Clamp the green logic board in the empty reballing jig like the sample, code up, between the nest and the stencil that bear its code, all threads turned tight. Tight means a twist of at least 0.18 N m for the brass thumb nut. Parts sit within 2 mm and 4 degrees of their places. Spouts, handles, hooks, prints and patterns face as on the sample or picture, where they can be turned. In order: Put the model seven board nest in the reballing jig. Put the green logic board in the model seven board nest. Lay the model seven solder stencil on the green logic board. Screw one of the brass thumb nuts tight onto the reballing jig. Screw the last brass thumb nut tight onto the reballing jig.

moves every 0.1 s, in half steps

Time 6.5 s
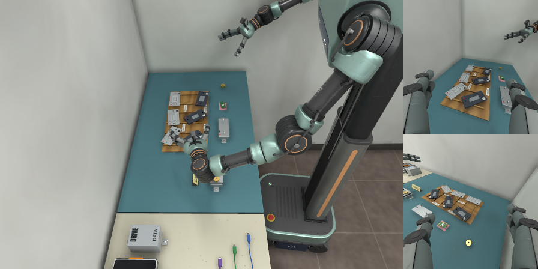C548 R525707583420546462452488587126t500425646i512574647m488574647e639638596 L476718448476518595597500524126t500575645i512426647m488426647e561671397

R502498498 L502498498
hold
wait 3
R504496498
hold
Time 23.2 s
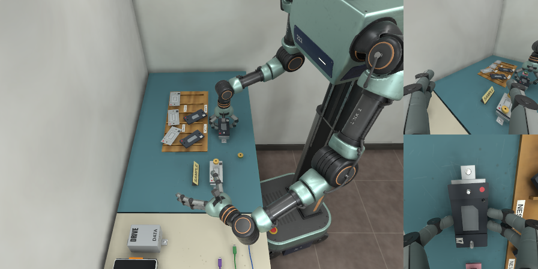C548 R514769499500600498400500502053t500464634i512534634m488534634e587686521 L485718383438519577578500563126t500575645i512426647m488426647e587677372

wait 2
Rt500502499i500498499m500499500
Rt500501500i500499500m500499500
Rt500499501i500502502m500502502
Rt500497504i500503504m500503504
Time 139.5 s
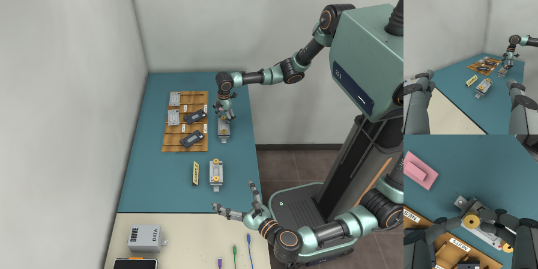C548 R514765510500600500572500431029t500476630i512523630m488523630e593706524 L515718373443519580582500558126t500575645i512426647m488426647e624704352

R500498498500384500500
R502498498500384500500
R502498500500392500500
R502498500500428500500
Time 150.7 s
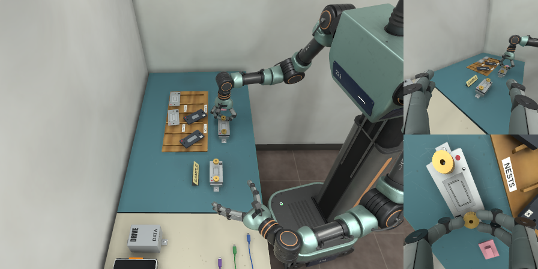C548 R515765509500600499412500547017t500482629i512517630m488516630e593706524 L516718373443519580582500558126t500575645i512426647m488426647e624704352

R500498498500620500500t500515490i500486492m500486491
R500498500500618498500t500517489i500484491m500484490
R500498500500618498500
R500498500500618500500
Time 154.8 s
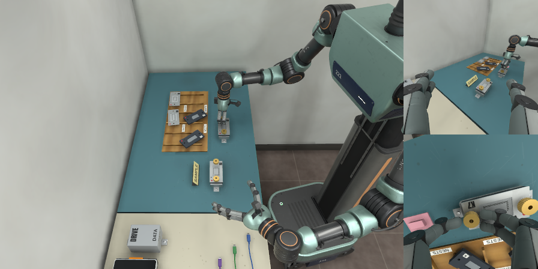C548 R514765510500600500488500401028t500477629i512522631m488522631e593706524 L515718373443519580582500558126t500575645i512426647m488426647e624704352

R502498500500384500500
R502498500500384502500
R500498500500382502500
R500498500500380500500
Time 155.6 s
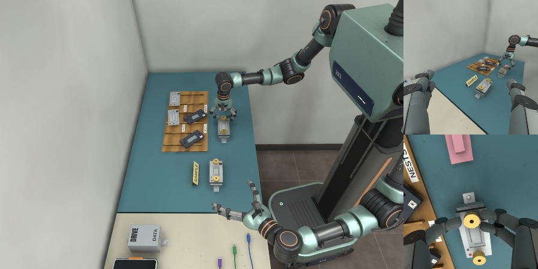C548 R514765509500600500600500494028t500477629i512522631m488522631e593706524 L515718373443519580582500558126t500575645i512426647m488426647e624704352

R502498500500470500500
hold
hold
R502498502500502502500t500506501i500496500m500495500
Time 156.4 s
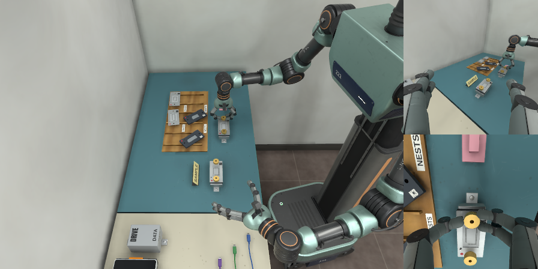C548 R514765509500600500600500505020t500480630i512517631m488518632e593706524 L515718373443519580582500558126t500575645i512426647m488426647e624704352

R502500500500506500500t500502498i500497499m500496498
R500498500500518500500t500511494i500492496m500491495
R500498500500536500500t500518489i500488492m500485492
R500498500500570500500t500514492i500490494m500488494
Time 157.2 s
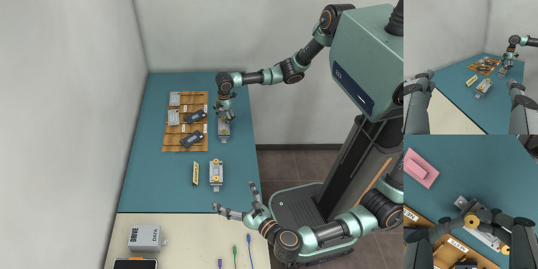C548 R515766510500600500560500420017t500482629i512516631m488517631e593706524 L516718373443519580582500558126t500575645i512426647m488426647e624704352

R502498500500616500500
R500498500500618500500
R500498500500618500500
R500498500502618500500
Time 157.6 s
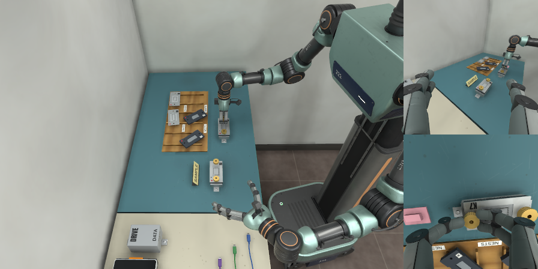C548 R515766510500600499482499402017t500482629i512516631m488517631e593706524 L516718373443519580582500558126t500575645i512426647m488426647e624704352

R500498500500620500500
R500498500500618500500
R500498500500616500500
R500498500502620498500
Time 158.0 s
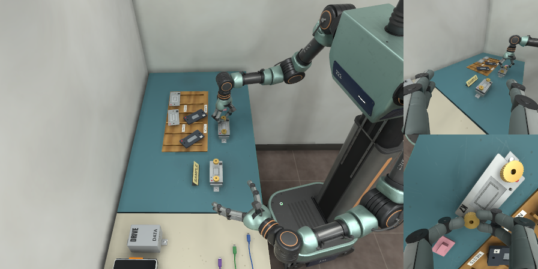C548 R515766509500600499415499448017t500482629i512516631m488517631e593706524 L516718373443519580582500558126t500575645i512426647m488426647e624704352

R500498500500618498500
R500498500500616500500
R500498500500616500500
R500498500502620500500
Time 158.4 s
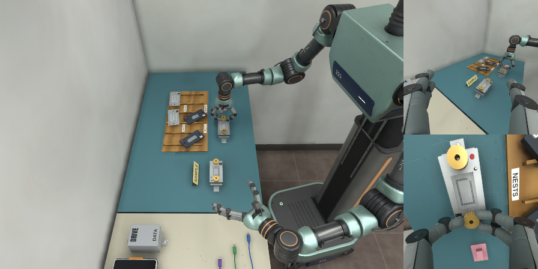C548 R515766509500600499404500527017t500482629i512516631m488517631e593706524 L516718373443519580582500558126t500575645i512426647m488426647e624704352

R500498500500620498500
R500498500500618498500
R500498500500618498500
R502498500500620500500
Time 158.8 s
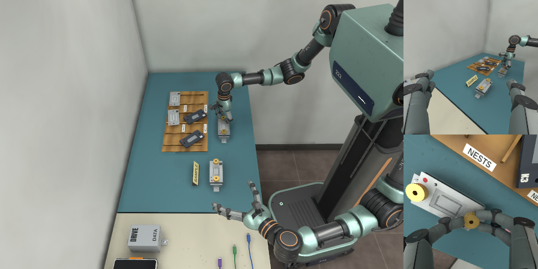C548 R514766509500600500455500589017t500482629i512516631m488517631e593706524 L515718373443519580582500558126t500575645i512426647m488426647e624704352

R502498500500618500500
R502498500500618500500
R502498500500616500500t500518489m500483491
R502498500498618500500t500514492i500486492m500486493
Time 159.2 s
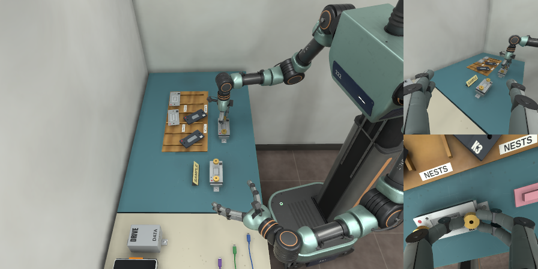C548 R514766509500600500536500593017t500482629i512516631m488517631e593706524 L515718373443519580582500558126t500575645i512426647m488426647e624704352

R502498500498618500500t500513493i500487492
R502498500498618500500t500515491i500486491m500485492
R502498498500612500500t500517490i500486490m500483491
R504498496500572500500t500519488i500486490m500481490
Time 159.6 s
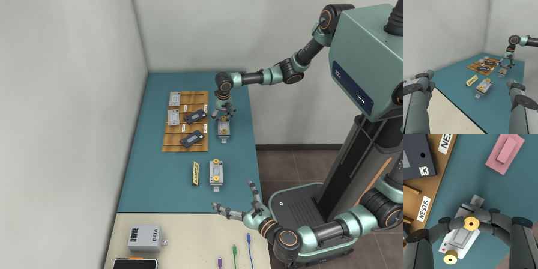C548 R514766510500600500591500541016t500482629i512513630m488518631e593706524 L515718373443519580582500558126t500575645i512426647m488426647e624704352

hold
R504496494498506500500
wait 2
Rt500515491i500490493m500485492
Rt500505498i500496498m500494498
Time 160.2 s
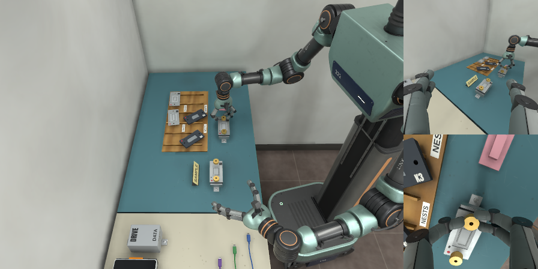C548 R514766510500600500593500536016t500482629i512513630m488518631e592706524 L515718373443519580582500558126t500575645i512426647m488426647e624704352

R504496494500496502500t500499500i500501500m500501500
R504498494500492502500t500498500i500502500m500502500
R504498494498480500500t500496500i500504500m500503500
R504498496498464500500t500496500i500505500m500504500
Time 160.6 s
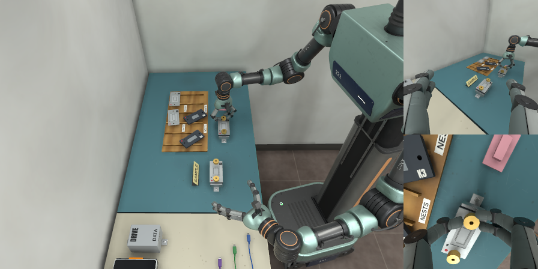C548 R514766510500600499589500545022t500479630i512516631m488521631e593706524 L516718373443519580582500558126t500575645i512426647m488426647e624704352

R502498496500436500500t500496500i500508500
R502498498500412500500t500498500i500507500m500501500
R502498498500398500500i500504500m500500499
R504498502500398502500i500501500
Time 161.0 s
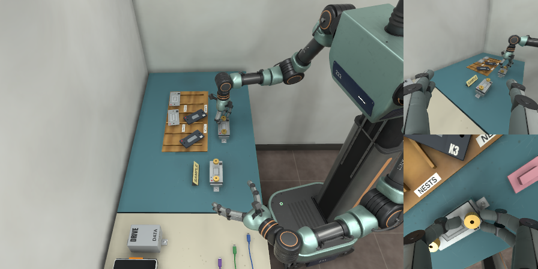C548 R514766509500600500548500588029t500476630i512523631m488522631e592706524 L516718373443519580582500558126t500575645i512426647m488426647e624704352

R504498500500398502500
R504498502500396500500
R502498500500398500500
R502498500500396500500
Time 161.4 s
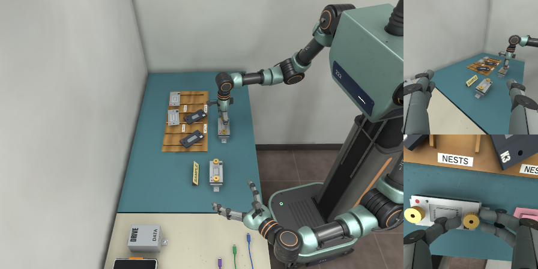C548 R514766509500600500486500599029t500476630i512523631m488522631e593706524 L516718373443519580582500558126t500575645i512426647m488426647e624704352

R502498500500396500500
R502498502500404500500
R502498502500438500500
hold
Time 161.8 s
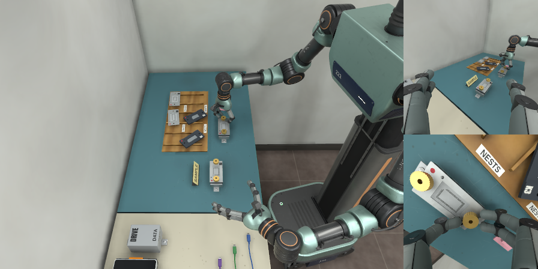C548 R514766509500600500430500571029t500476630i512523631m488522631e593706524 L515718373443519580582500558126t500575645i512426647m488426647e624704352

R502498500498496500500
hold
hold
Rt500505500i500496500m500496500
R502498500500502500500i500495500m500495500
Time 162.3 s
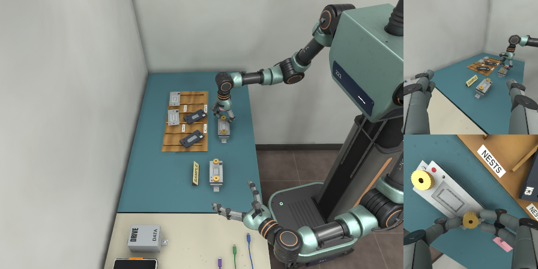C548 R514766509500600499429501571028t500477630i512522631m488522631e593706524 L515718373443519580582500558126t500575645i512426647m488426647e624704352

Rt500505500i500495500m500495500
R502498500500504502500t500498500i500495500m500495500
Ri500495500m500495500
R502500502500506500500i500495500m500500499
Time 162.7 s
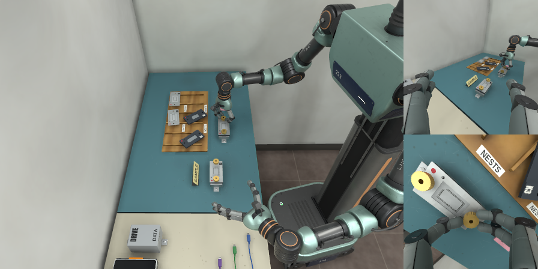C548 R515765509500600499431500572021t500478630i512516631m488517631e593706524 L516718373443519580582500558126t500575645i512426647m488426647e624704352

R502500500500518500500t500501499i500500499m500499499
R502498498500536500500t500509496i500495497m500494497
R504498498500558500500t500517491i500489494m500488494
R502498500500576500500i500488493m500486493
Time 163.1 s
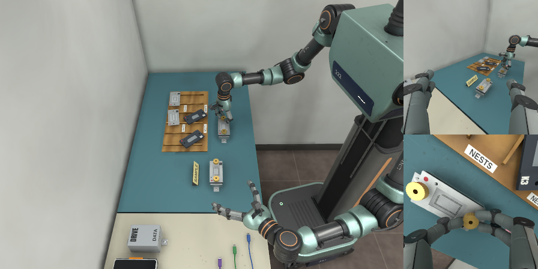C548 R514766509500600499449500586018t500481629i512515630m488517630e593706524 L515718373443519580582500558126t500575645i512426647m488426647e624704352

R504498500500586498500t500514492i500488493m500485492
R506498502500588498500t500515491i500488493m500482491
R508498502500590498500t500517490i500488492m500480489
R510496502500584500500i500490493
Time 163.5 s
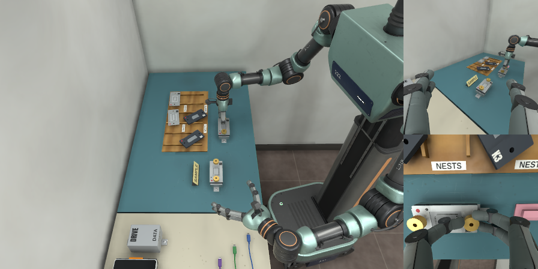C548 R513766509500600500506500600014t500482628i512509629m488518631e592706524 L515718373443519580582500558126t500575645i512426647m488426647e625704352

R510496500500558500500t500519489i500490493m500477487
Rt500519489i500491495m500476487
hold
hold
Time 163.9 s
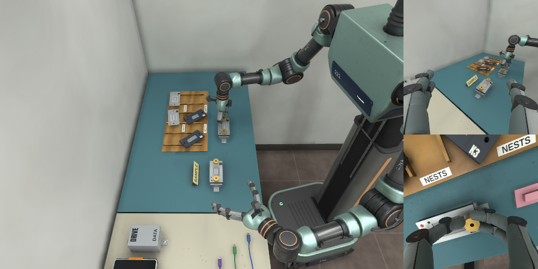C548 R513766509500600499531501595012t500483629i512507629m488518632e592706524 L515718373443519580582500558126t500575645i512426647m488426647e625704352

Rt500515491i500494496m500481490
Rt500505497i500498498m500493497
Rt500499500i500501500m500501500
Rt500498500i500503500m500502500
Rt500496500i500504500m500503500
Rt500496500i500506500m500504500
Rt500491500i500518501m500509499
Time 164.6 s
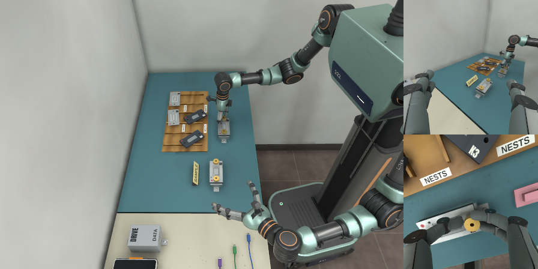C548 R513766509500600499531501595018t500479629i512508629m488522632e592706524 L515718373443519580582500558126t500575645i512426647m488426647e625704352

Rt500493501i500522501
Rt500496500i500523501m500503499
Ri500510500m500499499
Ri500500501
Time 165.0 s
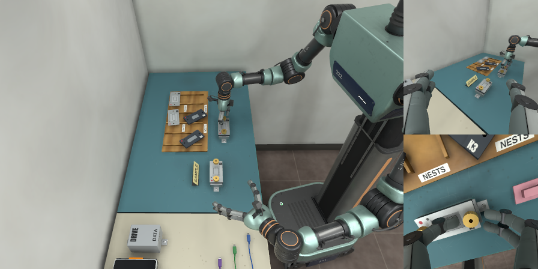C548 R515765509500600500531500595039t500473629i512530630m488528631e593706524 L516718373443518580582500558126t500575645i512426647m488426647e625704352

hold
Rm500499500
Ri500498500
R504494500
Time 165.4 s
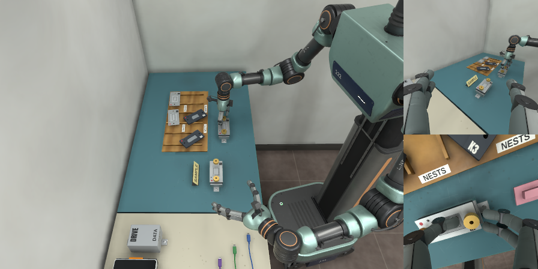C548 R514766509500600500531500595036t500473629i512527631m488526631e593706524 L515718373443519580582500558126t500575645i512426647m488426647e624704352

R504480500
R504462502500500502500
R508446502502500512500
R518438500503500524500
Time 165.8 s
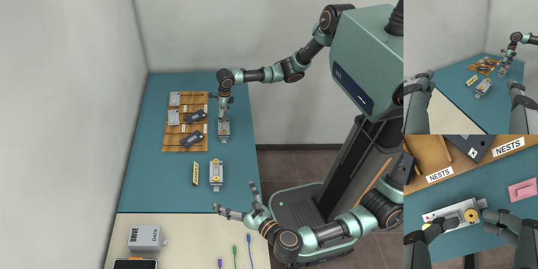C548 R515759509497600500531501595036t500473629i512526631m488526631e594705527 L515718373443519580582500558126t500575645i512426647m488426647e624704352

R530438499503500534500
R538444499503500536500
R540448497503500536500
R538452495503498534500
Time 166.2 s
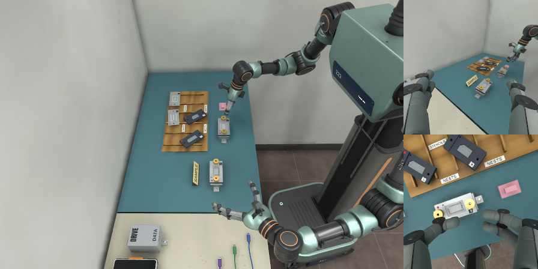C548 R521747509472596503530506595036t500473629i512526631m488526631e609703538 L516718373443518580582500558126t500575645i512426647m488426647e624704352

R532460495503498526500
R526468497502500516500
R516480500500500508500
hold
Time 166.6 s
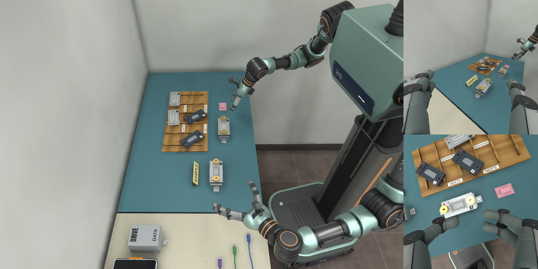C548 R526741508460591504529509595036t500473629i512526631m488526631e618699545 L516718373443519580582500558126t500575645i512426647m488426647e624704352

R502498500500500500500
hold
hold
hold
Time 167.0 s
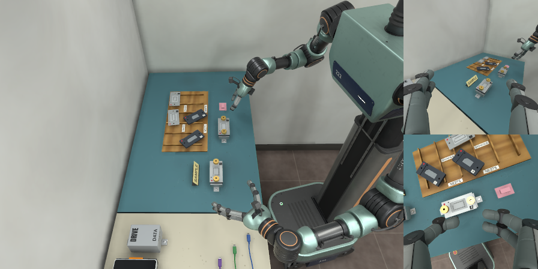C548 R526741508460591504529509595036t500473629i512526631m488526631e618699545 L515718373443519580582500558126t500575645i512426647m488426647e624704352

hold
hold
hold
hold
